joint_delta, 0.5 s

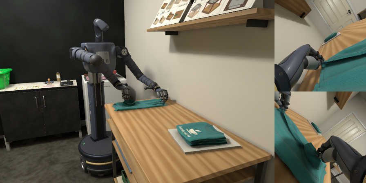R joints 85 -6 -135 107 -164 99 -53, 474 37 867, 53 -13 -84, 84 16 51, 0, tips 14 39 124, 22 48 125, 3 48 126, -12 47 121, -28 49 109. L joints 3 38 -14 91 42 -9 -3, 600 312 837, 61 -16 -78, -76 14 -63, 0, tips 14 -46 123, 22 -53 127, 1 -50 126, -12 -47 122, -28 -49 109. Torso joints 726. Base. Camera 1651 -671 1300, -80 55 -26, 57 82 -1

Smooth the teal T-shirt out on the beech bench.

R503502486480498474508500t506539478i497478489m503488493r500500500l500501500 L501501497497501503500500t506465478i497525488m504512494r500499500l500499500 B500500500
